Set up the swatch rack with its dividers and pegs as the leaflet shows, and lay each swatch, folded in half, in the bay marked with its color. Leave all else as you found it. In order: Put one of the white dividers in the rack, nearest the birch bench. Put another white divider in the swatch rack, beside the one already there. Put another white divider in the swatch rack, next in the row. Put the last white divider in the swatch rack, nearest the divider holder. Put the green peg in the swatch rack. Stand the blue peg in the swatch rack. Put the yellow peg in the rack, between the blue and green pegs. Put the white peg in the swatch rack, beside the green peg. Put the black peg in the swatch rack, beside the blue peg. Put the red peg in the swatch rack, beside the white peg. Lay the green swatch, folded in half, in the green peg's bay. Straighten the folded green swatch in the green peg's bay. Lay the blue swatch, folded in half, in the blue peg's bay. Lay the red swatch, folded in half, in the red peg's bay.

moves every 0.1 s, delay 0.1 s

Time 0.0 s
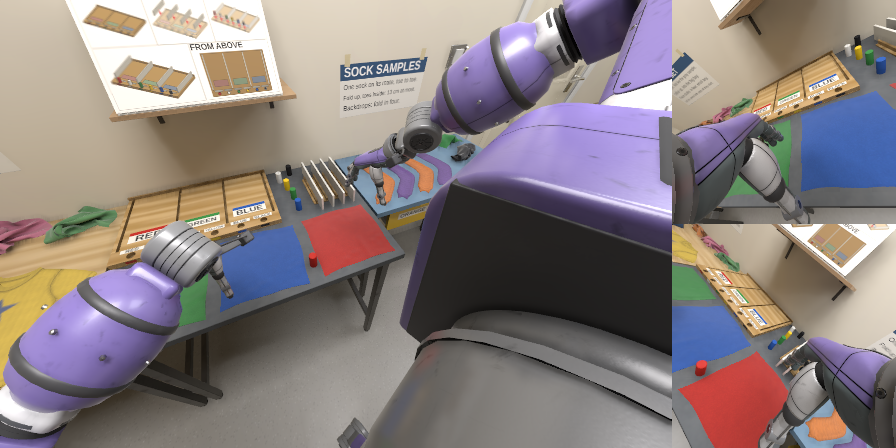C546 R518595368500600500429500571096t515488623i521606624m504606625r487607622e575496315 L432612314500600500571500429096t515512623i521394624m504394625r487393622e415578230 E455546

hold
E510492
E536473
E568448
E594429
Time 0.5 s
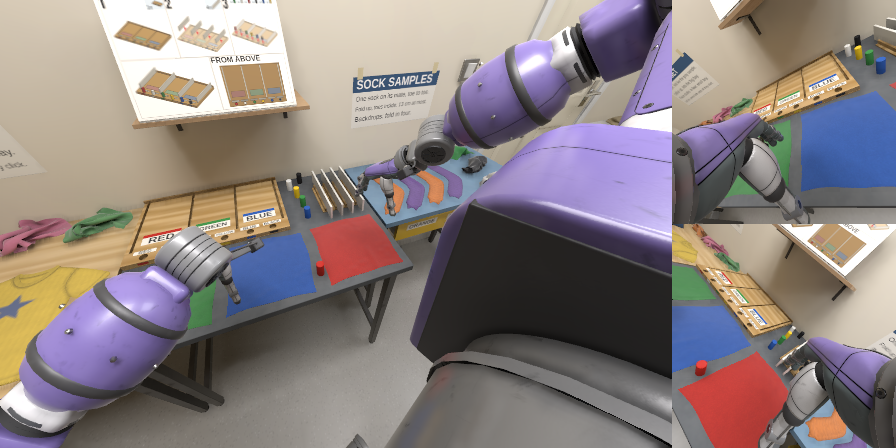C543 R525592371500600500433500574096t515488623i521606624m504606625r487607622e580493315 L436610321500600500567500426096t515512623i521394624m504394625r487393622e415575238 E460542

E601423
E586434
E555458
hold
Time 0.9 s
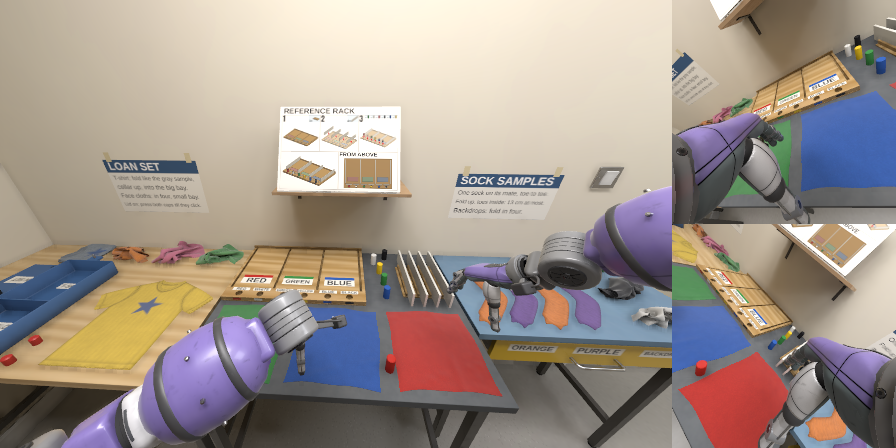C526 R578601344500600500467500595096t515488623i521606624m504606625r487607622e606502272 L477619334500600500533500406096t515512623i521394624m504394625r487393622e425584266 E483525

hold
hold
hold
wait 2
R504499499501497499500t500502501i500498501m500497500r500497500e504503494 L493497496500502500500
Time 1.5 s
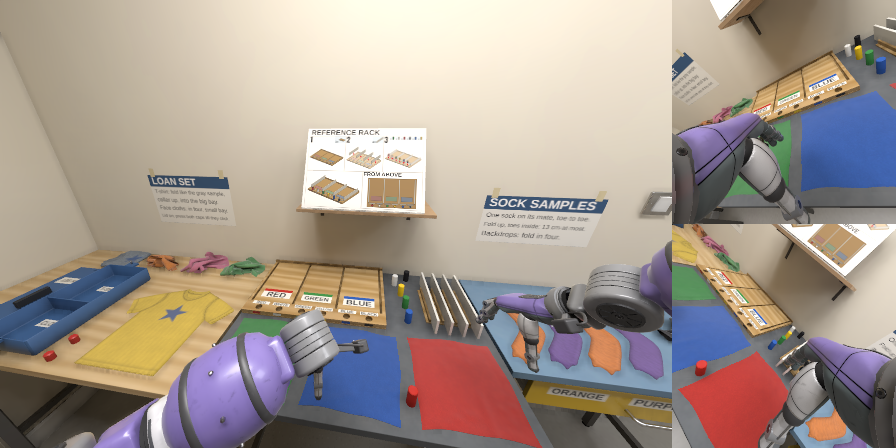C522 R587600336500600500476500597096t515488623i521606624m504606625r487607622e608501261 L485618334500600500524500403096t515512623i521394624m504394625r487393622e427583271 E486522

R508497498502494498500t500508501i500492501m500492500r500492500e509507488 L484493492500505500500
R512495497504491496500t500511501i500489501m500488500r500488500 L475489487500508500500
R514494496505488495500t500512500i500487500m500488500r500488500 L470486484500509500500
R515495496505486495500t500512500i500489500m500488500r500488500 L466485483500510500500
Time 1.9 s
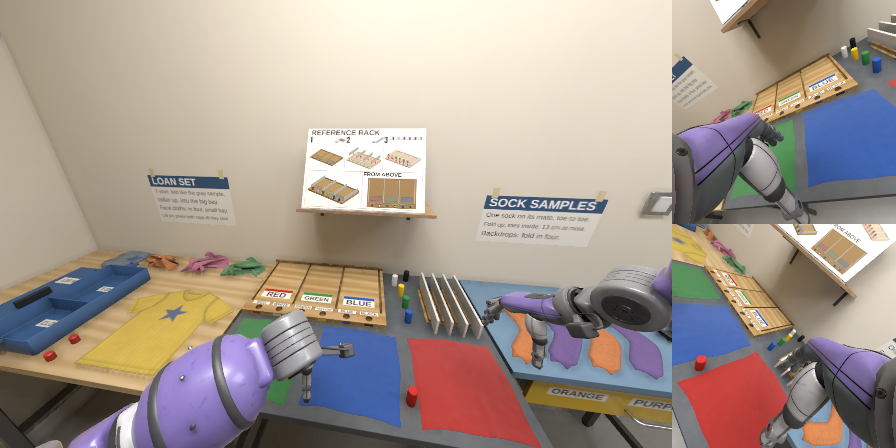C522 R590599335503600504468498595087t515496624i521597626m504599625r488599622e611504256 L479615331500600500517500401096t515512623i521394624m504394625r487393622e419582268 E486522

R515494496505486495500t500512500i500489500m500488500r500488500 L467484483500510500500
R516495496505486495500t500514500i500488500m500488500r500488500 L466485483499511500500
R516495497505486495500t500513500i500489500m500488500r500488500 L466485483499511500500
R516494497505486495500t500511500i500488500m500488500r500488500 L466485484499510500500e465482474
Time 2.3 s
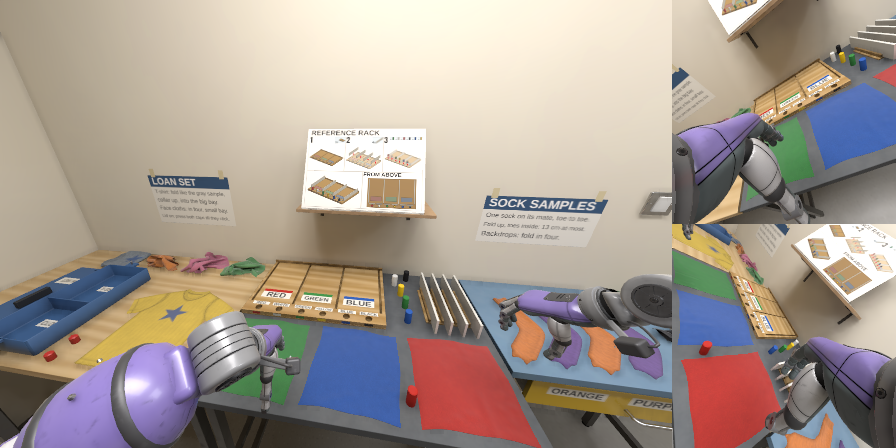C522 R597597334508599513449493586057t515511624i521583626m504583625r488583622e618515244 L464608324500600501501501400096t515512623i521394624m504394625r487393622e402578259 E486522

R517494496506486494500t500509500i500493500m500489500r500493500 L466485483499510500500e466479471
R516494496506486494500t500502500i500494500m500495500r500495500 L467485483500510500500e469480469
R516494496505486495500t500502500m500497500r500497500 L466484483500510500500
R516495496505486495500 L465485483499510500500
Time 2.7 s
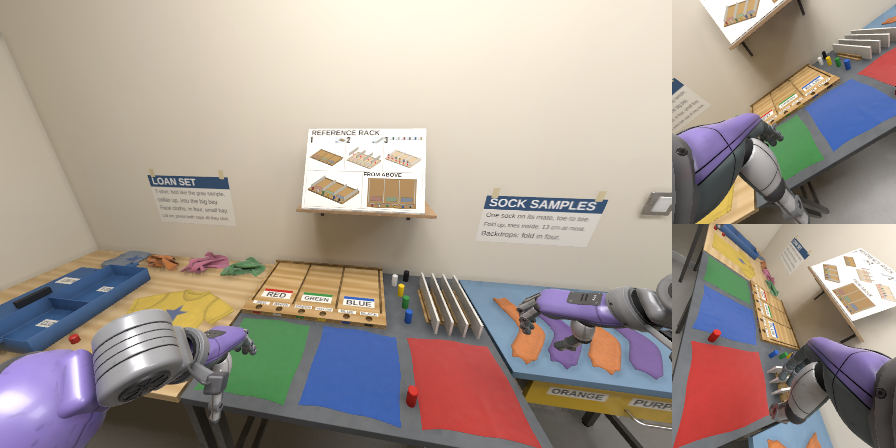C522 R604594333512596523432491573033t515522624i521571626m504570625r488572622e621521237 L449601316500600501486501401096t515512623i521394624m504394625r487393622e388570246 E486522

R517494497506486495500t501510498i500494499m500496499 L466484484500510500500
R516495496505487495500t500501500i500499500m500499500 L467485484500510500500
R516495496505487495500t500507499i500496499m500498499 L466485483499510500500
R516494496505487495500t499497501i500502500m500502500 L466485483499510499500
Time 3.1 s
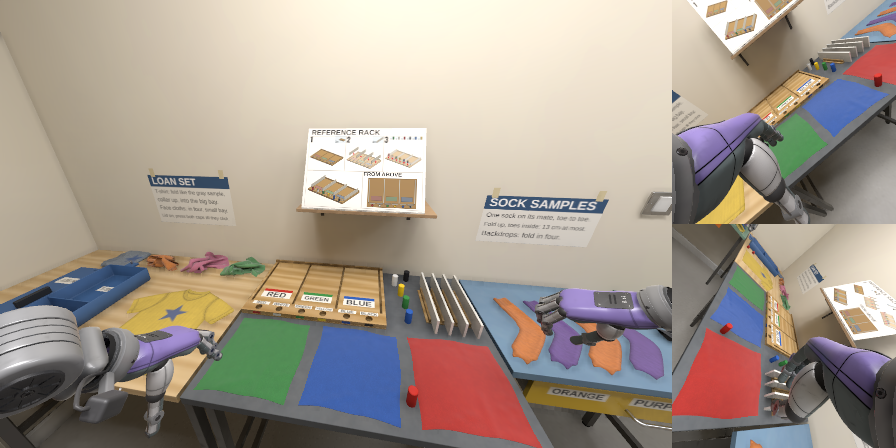C522 R611591331513593534418491556025t516527623i521566625m504567625r488570622e622526234 L434594309500600501470501405096t515512623i521394624m504394625r487393622e378560230 E486522

R517494497505486494500 L466485483499510499500
R517495497505486494500 L465485483500511500500
R516496496505487495500t500499500 L467486484500511500500
R516495496505487495500 L467485484499510500500
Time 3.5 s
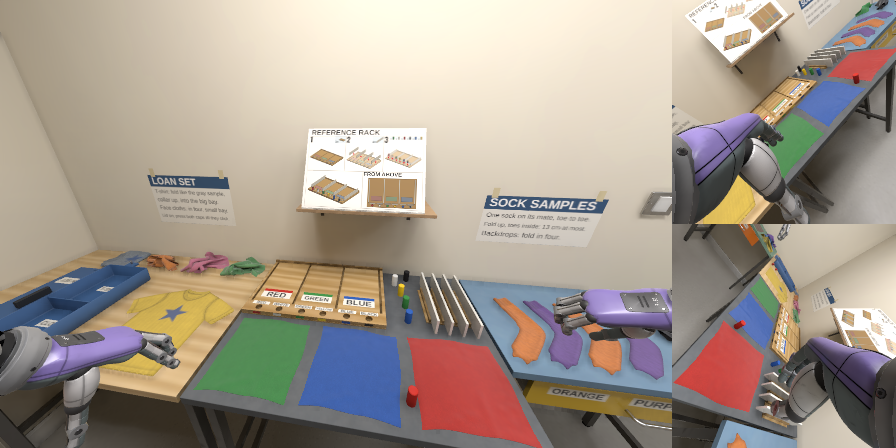C522 R618588330512589544407495537029t515525624i521568625m504569625r488570622e622529233 L419588301500600500455500411096t515512623i521394624m504394625r487393622e373549215 E486522

R516495497505487495500 L467485484499509500500
R513496498504489496500 L473488487500508500500
R510497498503493497500 L481492490500506500500
R505498499501497499500 L490496495
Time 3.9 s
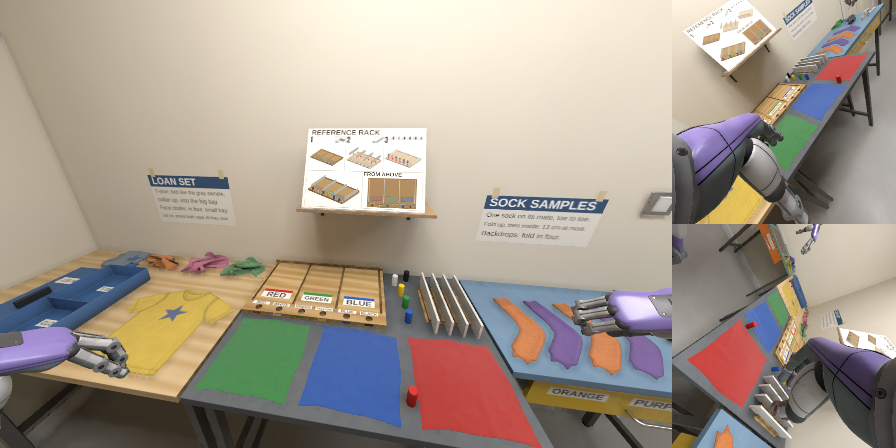C522 R625586329509585552402499518029t515525624i521568625m504569625r488570622e622532234 L406581295500600500443501418096t515512623i521394624m504394625r487393622e373542205 E486522

R502499500500499500500
hold
hold
L500500500500501500500
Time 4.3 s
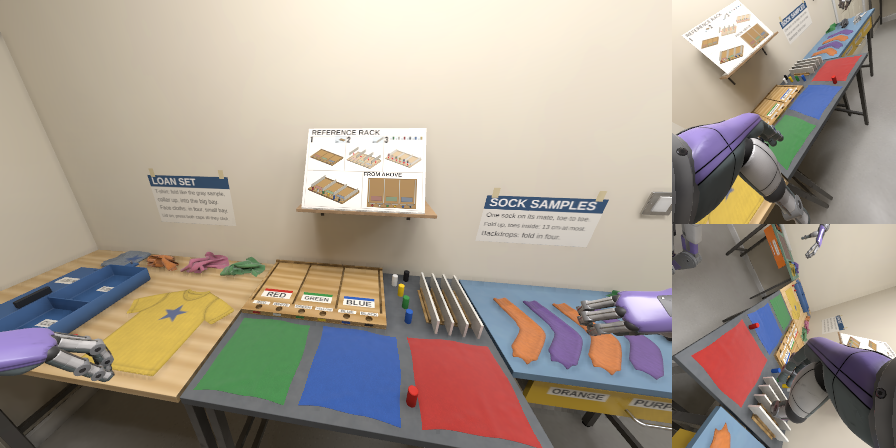C522 R626585328508584554401500515029t515525624i521568625m504569625r488570622e623532235 L403580293500600500441500419096t515512623i521394624m504394625r487393622e373540203 E486522

B505501500
B515504500
B526507500
B536509500
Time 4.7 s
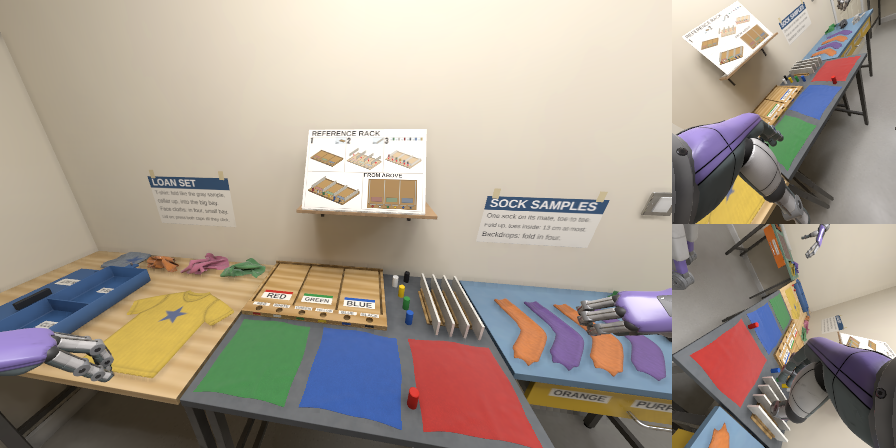C522 R626585330508584554401499515029t515525624i521568625m504569625r488570622e621532237 L402580294500600501441501419096t515512623i521394624m504394625r487393622e372541206 E486522

B545511500
B553513500
B557514500
B562515500
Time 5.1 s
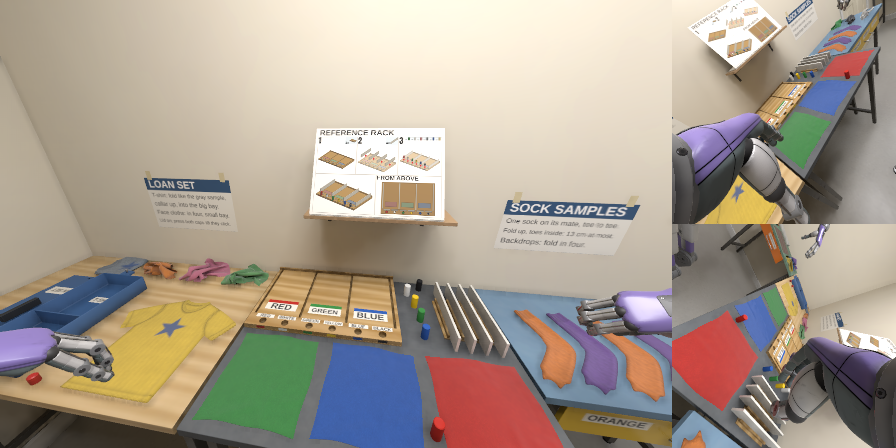C523 R628585330508584554401500515029t515525624i521568625m504569625r488570622e625532236 L405580295500600500441500420096t515512623i521394624m504394625r487393622e375541205 E486522

B564516500
B565516500
B561515500
B559514500
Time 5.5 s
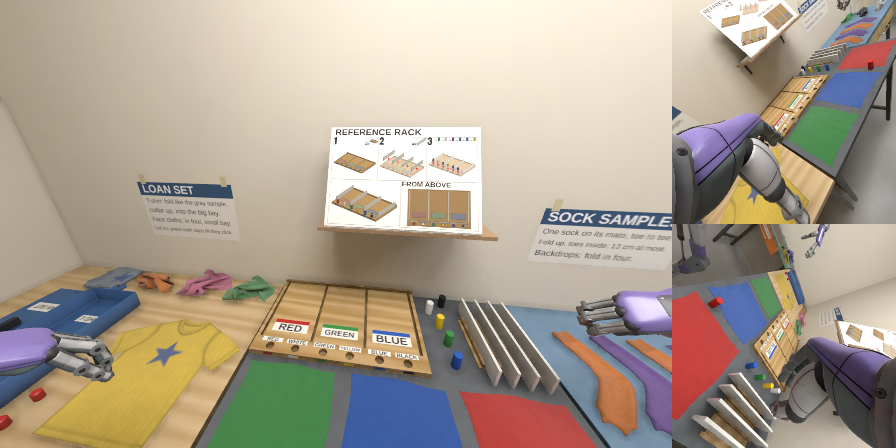C522 R626588333508584553401500515029t515525624i521568625m504569625r488570622e623535239 L404583298500600500441500419096t515512623i521394624m504394625r487393622e374543208 E486522

B553513500
B547512500
B539510500
B530508500
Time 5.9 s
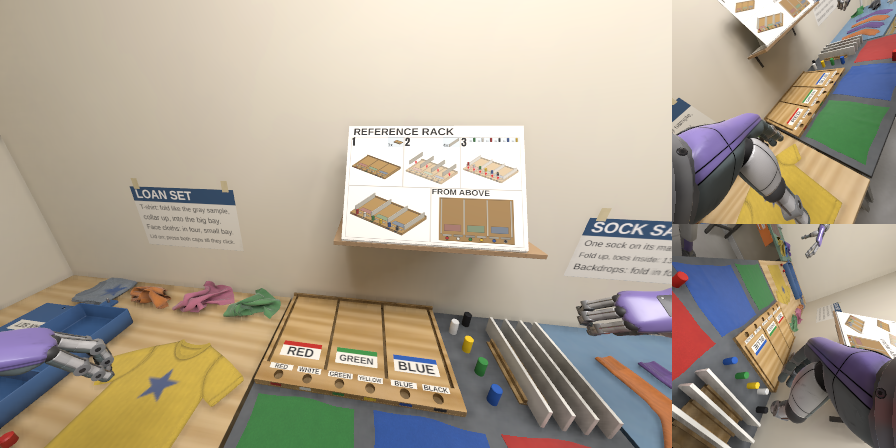C522 R628586332508584553401500515029t515525624i521568625m504569625r488570622e624533238 L405581298500600500441500420096t515512623i521394624m504394625r487393622e375541207 E486522

B520505500
B509502500
L502499497
hold
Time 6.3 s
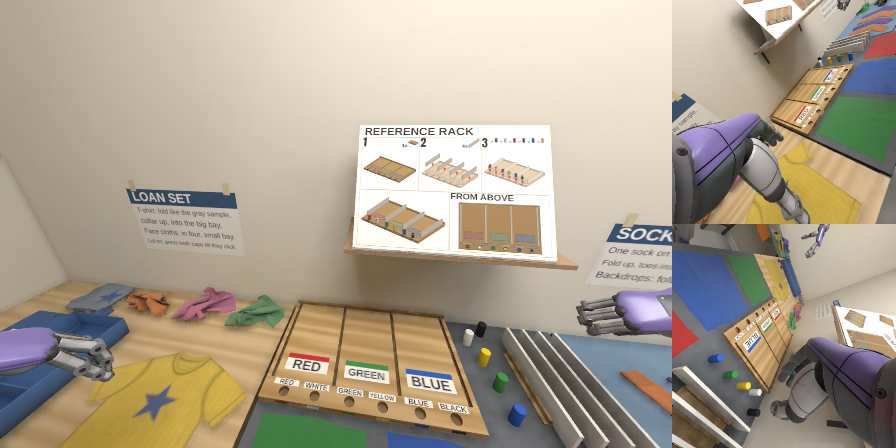C523 R630588330508584553401500514029t515525624i521568625m504569625r488570622e628535236 L407583293501600500441500419096t515512623i521394624m504394625r487393622e379543202 E486522

hold
hold
hold
hold
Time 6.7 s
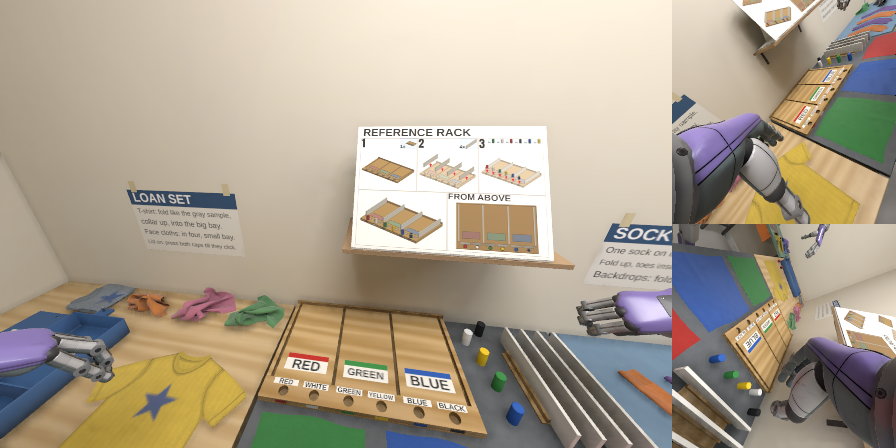C522 R628586329508584554401500515029t515525624i521568625m504569625r488570622e624533236 L405581295500600500441500420096t515512623i521394624m504394625r487393622e375541205 E486522

hold
hold
R500505500e500503501 L500506500e500504501
R500514500499500500500e499510503 L500515501499500500500e499510502
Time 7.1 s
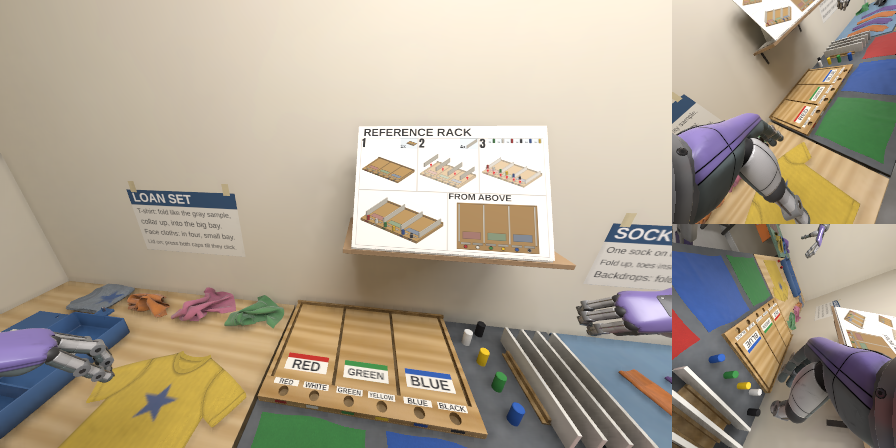C522 R628586329508584554401500515029t515525624i521568625m504569625r488570622e624533235 L405581294500600500441500420096t515512623i521394624m504394625r487393622e375541205 E486522

R500521500498500500500e498517504 L500523500498500499500e498515502
R500526500e497521503 L500525500e499516501
R500525500e497523501 L500524499e499514499
R500522499e498523499 L500522500e500512499
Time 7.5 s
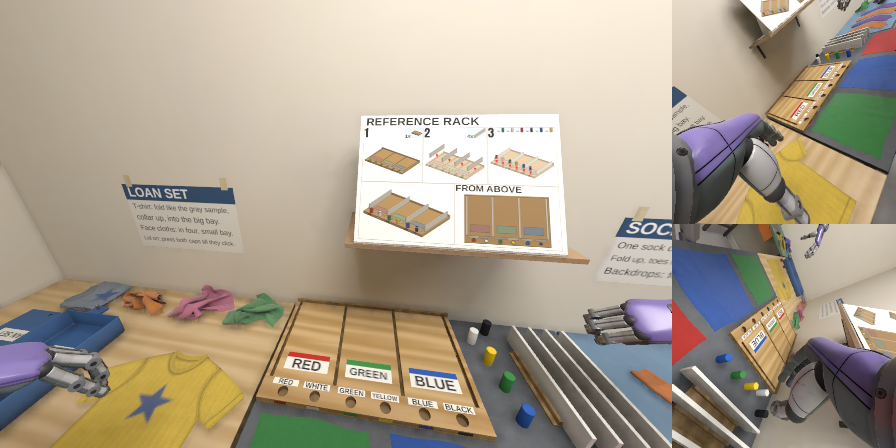C522 R630590324508585552401500516029t515525624i521568625m504569625r488570622e625534232 L407586290501600498440499420096t515512623i521394624m504394625r487393622e376542201 E486522

R500517500e498520499 L500517500e500510499
R501515500e498517500 L500514500e500507499
R500517500e498519499 L500516500e501508499
R500516500501500500500e498521499 L500517500501500501500e501509499
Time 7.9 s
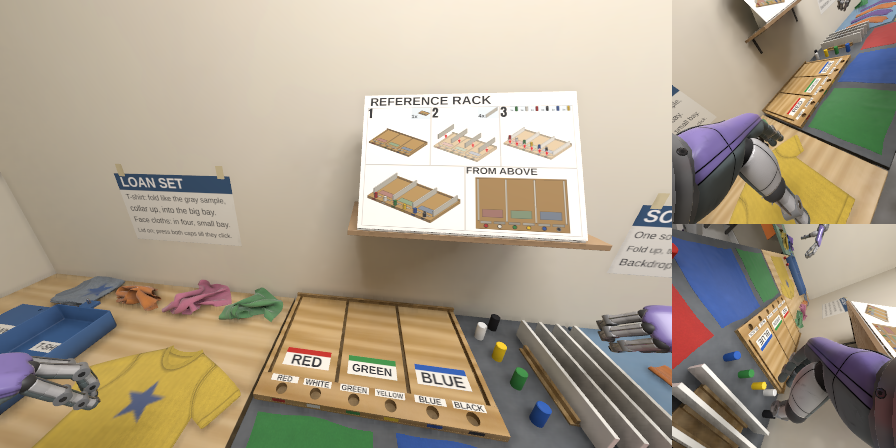C523 R633589320508585552401500515029t515525624i521568625m504569625r488570622e628533228 L410584284501600499441500419096t515512623i521394624m504394625r487393622e380536195 E486522

R500516500e498523498 L500515500e501509498
R500514500501500500500e499523498 L500513500e502509499
R500507501501500500500e499517498 L500507500501500500500e501505499
L500502500e501501499
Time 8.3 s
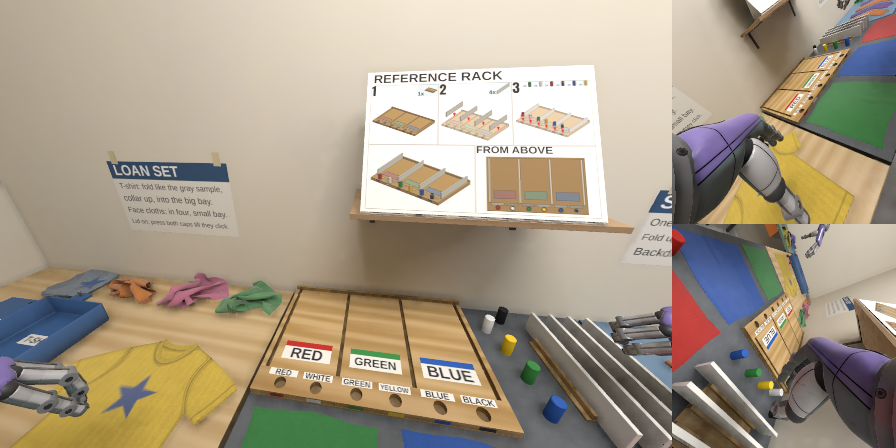C522 R632584321508584553401500515029t515525624i521568625m504569625r488570622e626531228 L409579284500600500441500419096t515512623i521394624m504394625r487393622e379528194 E486522

hold
hold
hold
E492507
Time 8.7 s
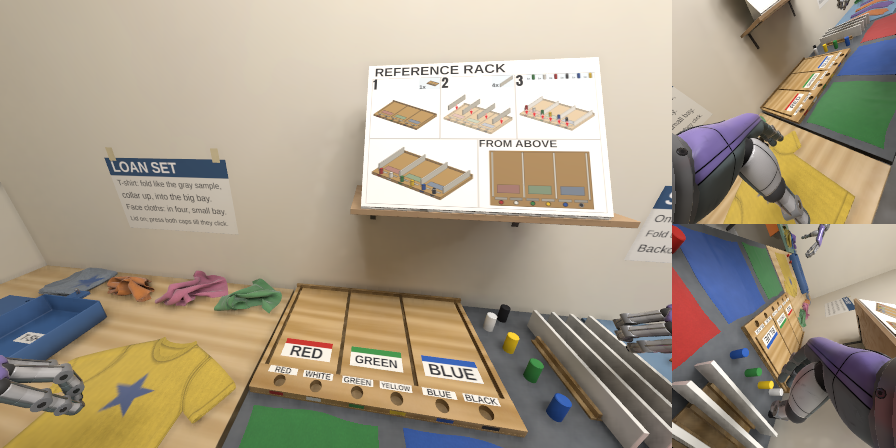C523 R630586314509584553401500516029t515525624i521568625m504569625r488570622e623535221 L407581281500600500440500420096t515512623i521394624m504394625r487393622e376530190 E486522

E472527
E451549
E443557
E457544
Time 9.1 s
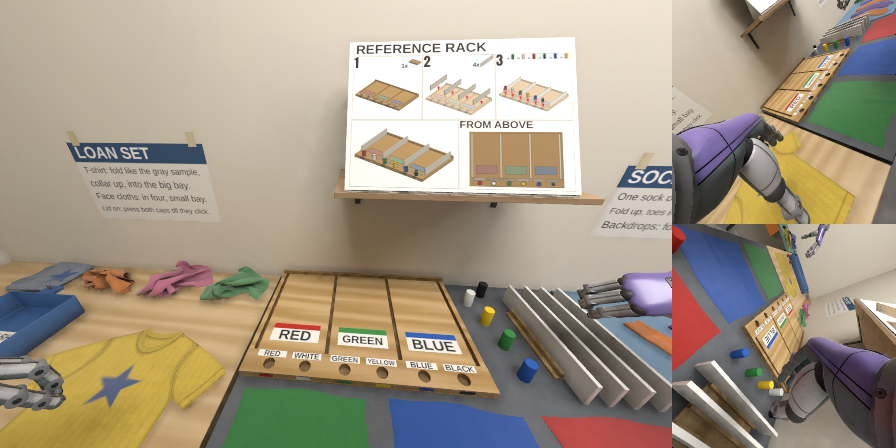C526 R628582325505584554401500510029t515525624i521568625m504569625r488570622e627532232 L408577278500600500445500416096t515512623i521394624m504394625r487393622e383527186 E481527

hold
hold
hold
hold
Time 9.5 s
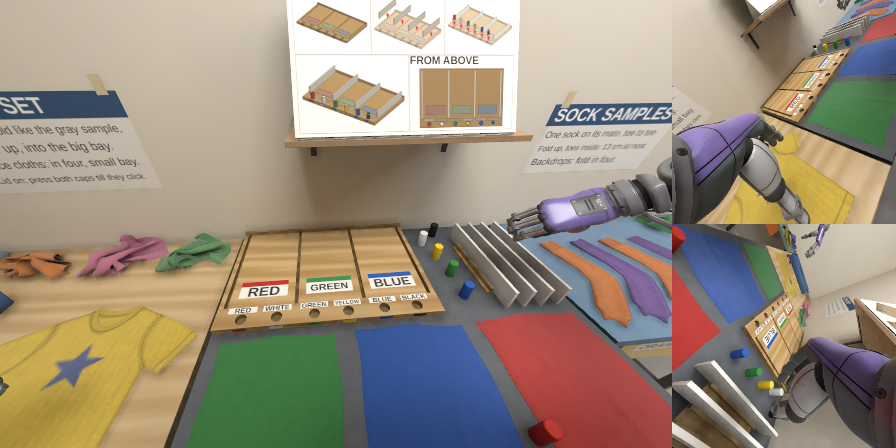C537 R605579349495584554400500492029t515525624i521568625m504569625r488570622e621528257 L397574262500600500461500408096t515512623i521394624m504394625r487393622e389523167 E472536

hold
hold
R499506504t500502500i500499500m500499500r500498500
R498512508t500505500i500496500m500496500r500495500
R497519514499500500500r500495500
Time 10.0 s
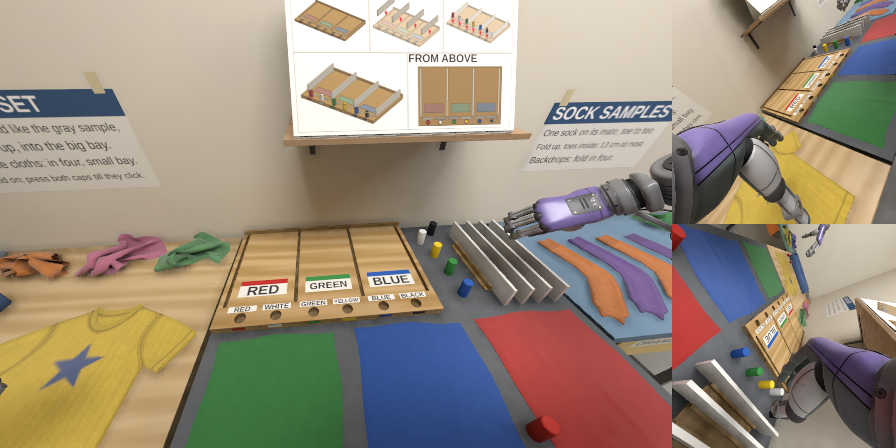C537 R604580350495584554400500491027t515526624i521568625m504569625r488569622e621528258 L397573261500600500462500408096t515512623i521394624m504394625r487393622e389523167 E472536

R496524518498500500500i500496500m500496500r500496500
R496526520t500503499i500499500m500499500
R496526519499501500500t501511497i500495499m500498499
R496525518498501499500t500501500i500499500m500500501
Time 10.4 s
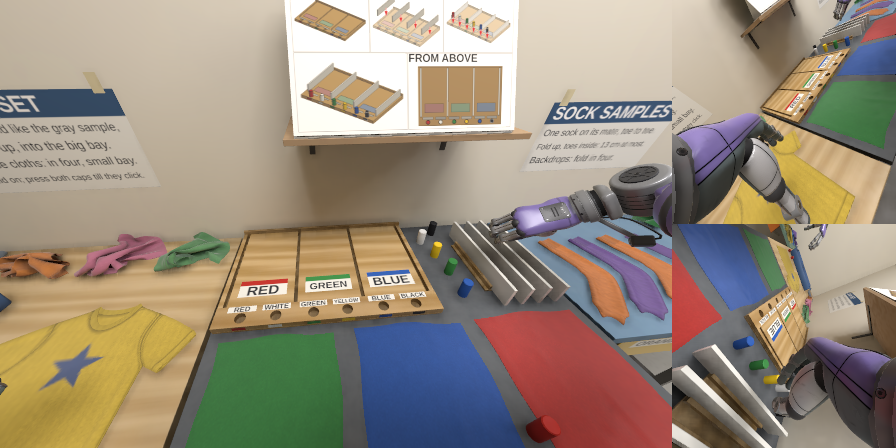C537 R603590358495585552400499491018t515531624i521564625m504565625r488564622e619531267 L397573261500600500462500408096t515512623i521394624m504394625r487393622e389523166 E472536

R496524518t501506499i500496499m500498500
R496520516499500500500t500495502i500502501m500499501
R497515511t500496501m500499500
R499508505
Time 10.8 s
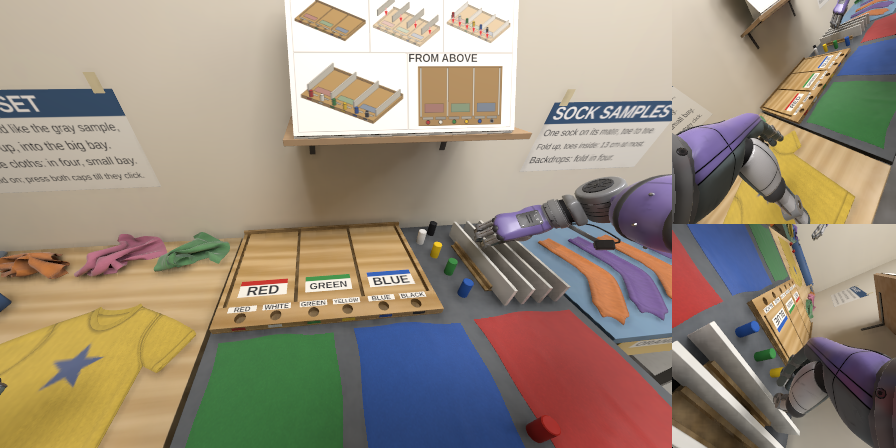C537 R601600365495586550400499492013t516534624i521562625m504563625r488564622e616534278 L397573261500600500462500408096t515512623i521394624m504394625r487393622e389523166 E472536

hold
hold
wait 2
R500502500
R500505500
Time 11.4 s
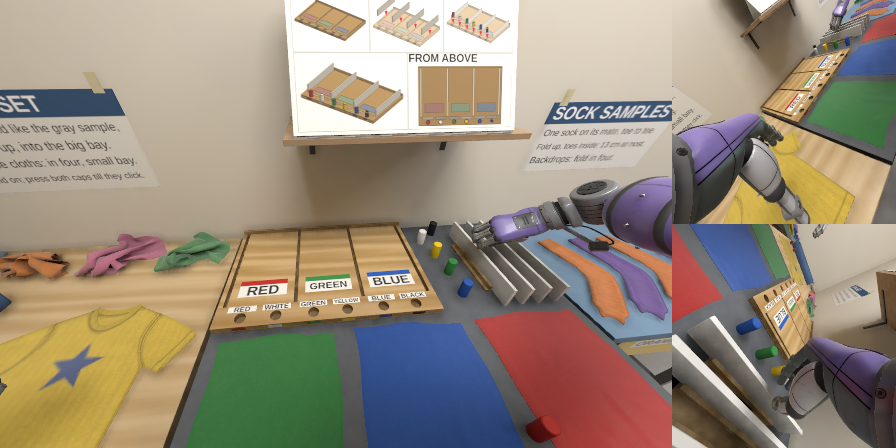C537 R601601366495586550400499492017t515531624i521563626m504563625r488564622e615535280 L397573261500600500462500408096t515512623i521394624m504394625r487393622e389523166 E472536

R500506500
R500506501
R500506500500500499500
R500506500
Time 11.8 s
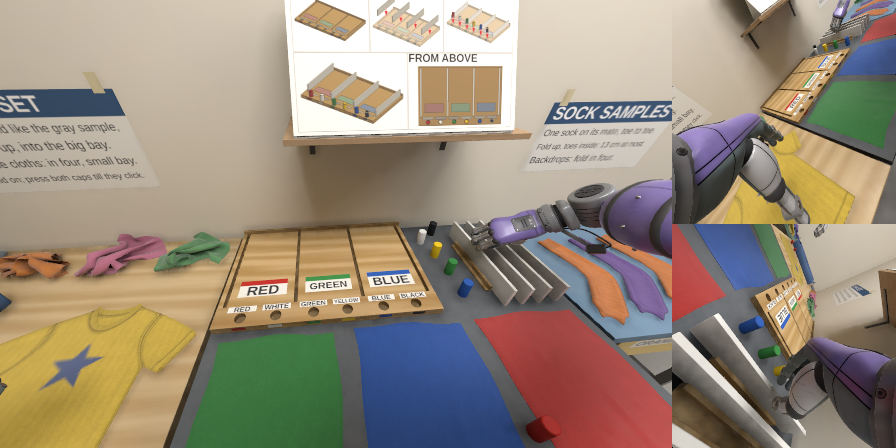C537 R601603366495586550400499492017t515531624i521563626m504563625r488564622e614535281 L397573261500600500462500408096t515512623i521394624m504394625r487393622e389523166 E472536

R501505500
R500506500
R500506500
R500506500
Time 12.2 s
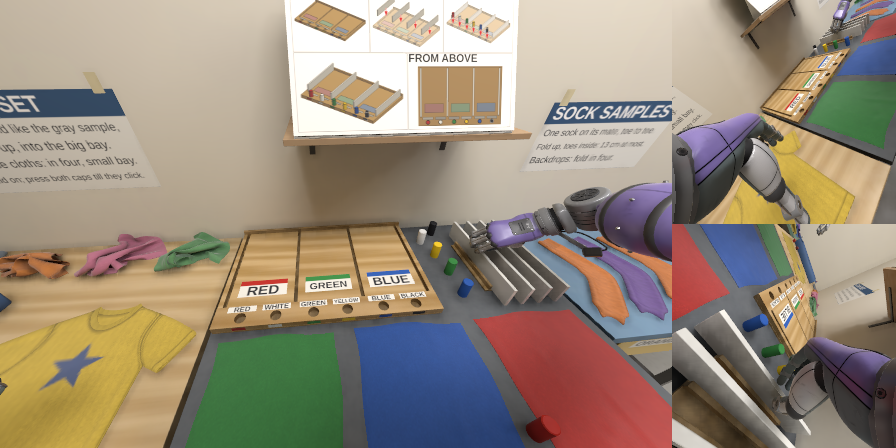C537 R601606366496586550400500492017t515531624i521563626m504563625r488564622e614535281 L397573261500600500462500408096t515512623i521394624m504394625r487393622e389523166 E472536

R500505500
R500505500
R500506500
R500506500
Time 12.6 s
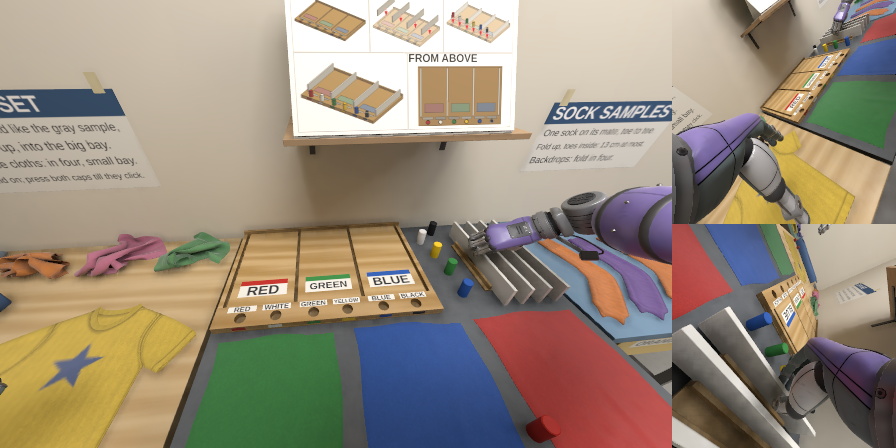C537 R601608366496587550400500492017t515531624i521563626m504563625r488564622e613536282 L397573261500600500462500408096t515512623i521394624m504394625r487393622e389523166 E472536

R500505500
R500506500
R501506500
hold
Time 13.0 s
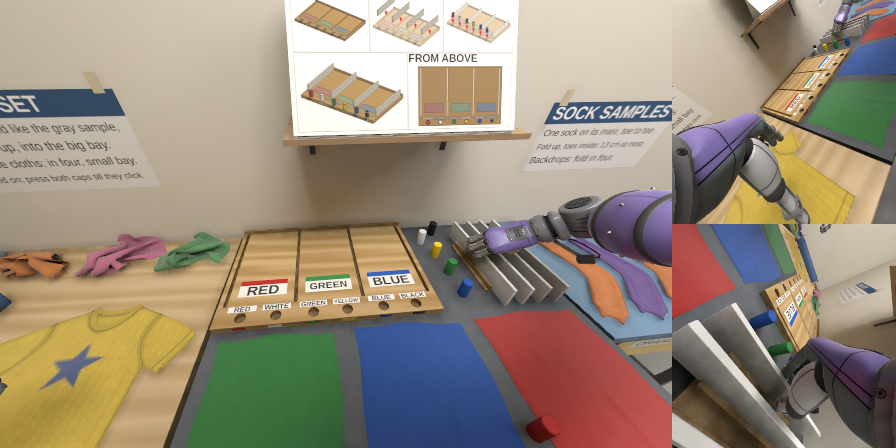C537 R601611366496586550400500492017t515531624i521563626m504563625r488564622e613536283 L397573261500600500462500408096t515512623i521394624m504394625r487393622e389523166 E472536

hold
hold
Rt500505500i500495500m500495500r500495500
hold
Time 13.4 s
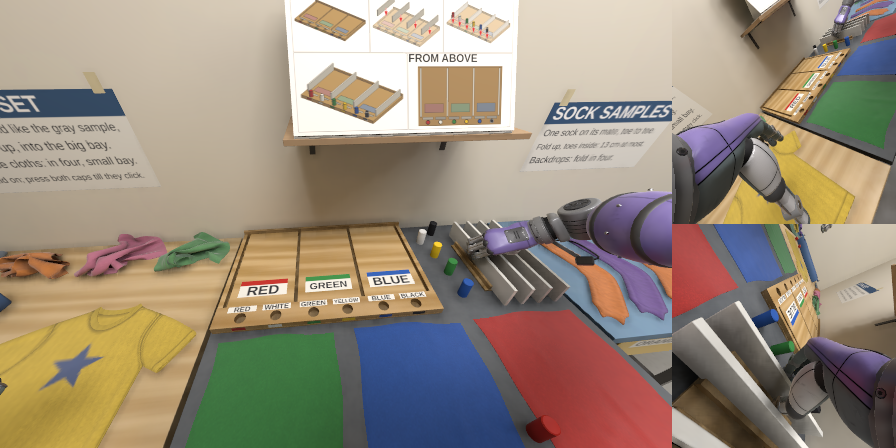C537 R601612366496586550400500492017t515531624i521563626m504563625r488564622e613537284 L397573261500600500462500408096t515512623i521394624m504394625r487393622e389523166 E472536

Ri500494500m500495500r500495500
Rt500504500i500494500m500495500r500495500
Rt500504500i500494500m500495500r500495500
Rt500499500i500499499m500495500r500494500
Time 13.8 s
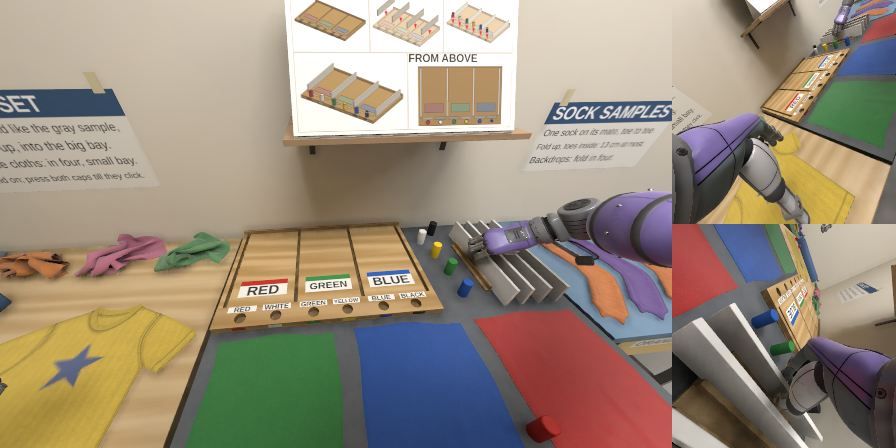C537 R601612366496586550400500492007t515535624i521558626m504557625r488558622e613537284 L397573261500600500462500408096t515512623i521394624m504394625r487393622e389523166 E472536

Rt500506498i500494498m500498499r500493500
Rt502520493i499487495m500495497
Rt504532485i498481492m501492495r501495498
Rt504535482i498479490m501491495r501493497
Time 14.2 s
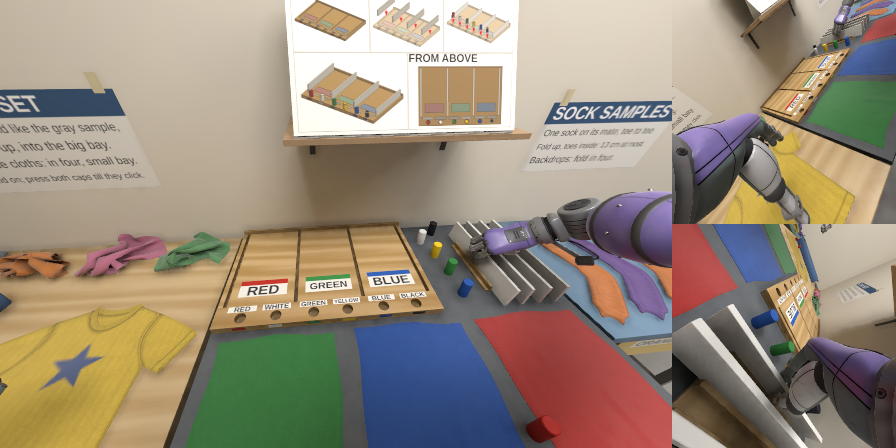C537 R601612366496586550400500492004t515536624i521555626m504555625r487552623e613537284 L397573261500600500462500408096t515512623i521394624m504394625r487393622e389523166 E472536

Rm501491495
Rt504534483i502479491
hold
Rr502493497
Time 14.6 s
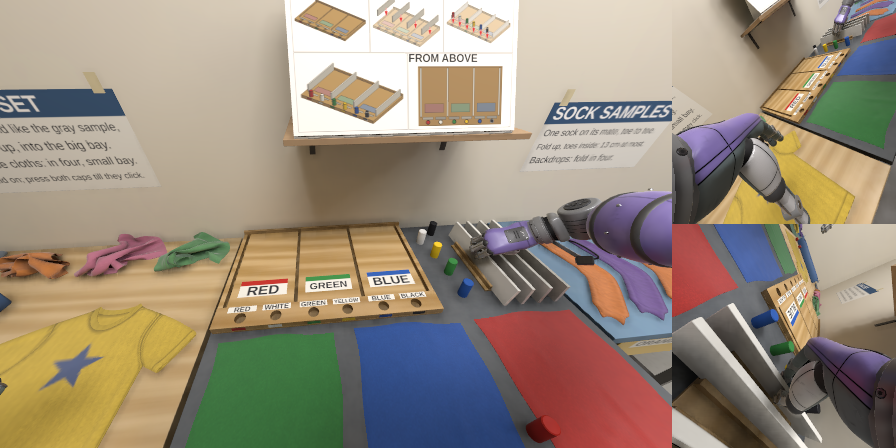C537 R601612366496586550400500491002t516537624i521554626m505554625r487552623e613537284 L397573261500600500462500408096t515512623i521394624m504394625r487393622e389523166 E472536

hold
hold
R501500500
R501497500
R501495500
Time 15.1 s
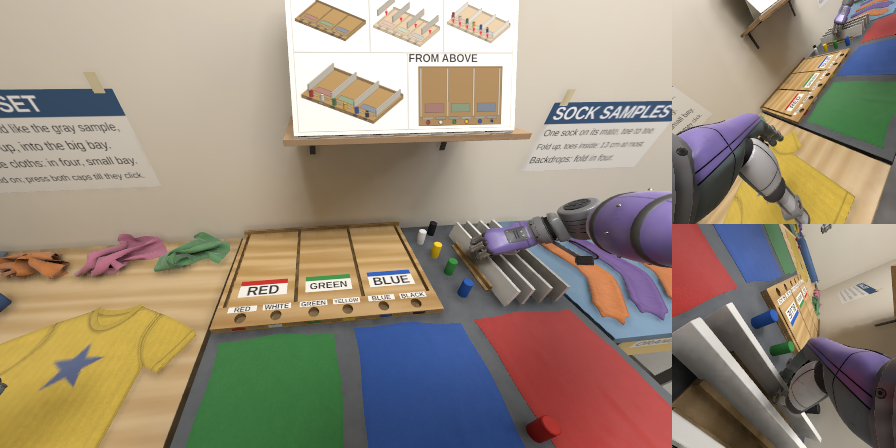C537 R601612366496586550400500491002t517537624i523554626m505554625r488552623e613537284 L397574261500600500462500408096t515512623i521394624m504394625r487393622e389523166 E472536

R501494500
R500493500
R500494500t501534482i497480490m499492496r501492496
R500494500
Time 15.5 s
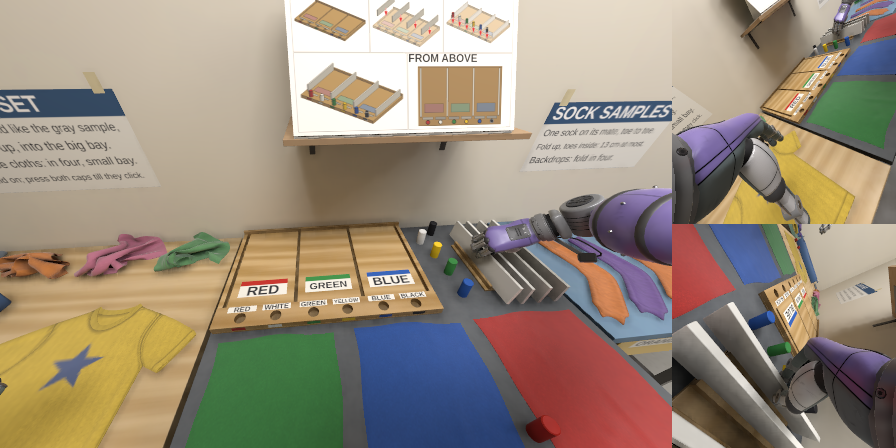C537 R601609366496587550400500491002t517537624i523554626m505553625r488552623e613536283 L397573261500600500462500408096t515512623i521394624m504394625r487393622e389523166 E472536

R500494500
R500494500
R499494500t500531484i501475489m501493497r500496498
R500494500
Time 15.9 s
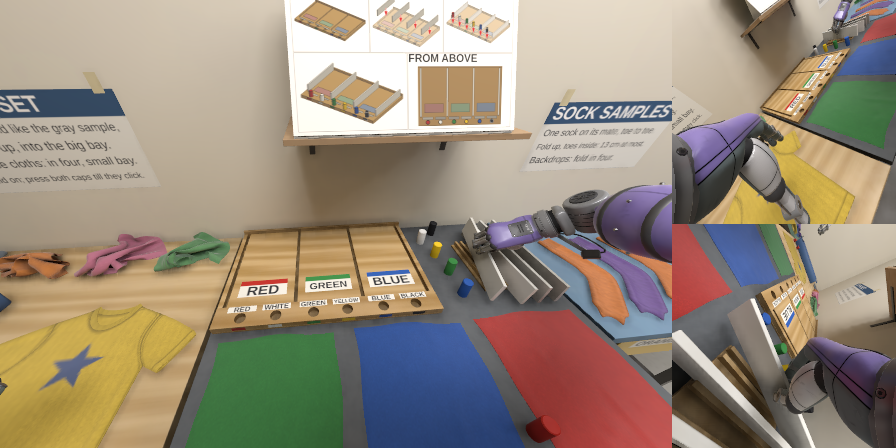C537 R601607366496587550400500492001t517539623i518557626m503553624r488548621e614536282 L397573261500600500462500408096t515512623i521394624m504394625r487393622e389523166 E472536

R500494500
R500494500
R500494500t498531484i499475488
R500494500499500500500
